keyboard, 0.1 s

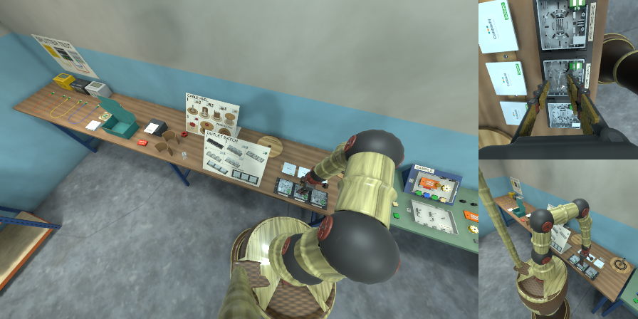R 403 991 356, 3 100 8, -34 9 -94, 41. Base. Camera 1884, 0 87 50, 100 0 0

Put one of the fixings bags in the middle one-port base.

> r3
